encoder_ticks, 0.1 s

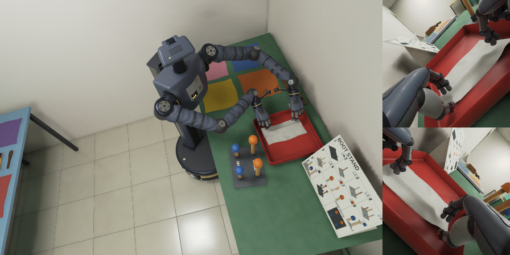R joints 62 -17 -93 66 18 -108 111, 514 128 45, 18 -16 -97, 83 -50 24, 22, tips 15 28 124, 24 65 126, 6 65 125, -10 40 66, -22 39 59. L joints 52 48 -60 71 107 -44 -59, 637 263 44, 18 -16 -97, -55 80 -23, 22, tips 15 -28 124, 24 -66 125, 6 -66 126, -10 -40 66, -22 -39 59. Torso joints 697. Base. Camera 849 -659 1489, -44 32 -84, 80 56 -21
2751,1850,986,2799,2251,819,3309,22,15,28,124,24,65,126,6,65,125,-10,40,66,-22,39,59,2640,2598,1361,2852,3262,1548,1382,22,15,-28,124,24,-66,125,6,-66,126,-10,-40,66,-22,-39,59,697,0,0,2048

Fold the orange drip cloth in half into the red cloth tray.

2779,1869,1006,2855,2285,800,3296,22,15,28,124,24,65,126,6,65,125,-10,41,66,-21,39,59,2672,2630,1338,2907,3216,1541,1476,23,15,-28,124,23,-66,126,6,-66,126,-10,-40,66,-22,-39,59,697,0,0,2048
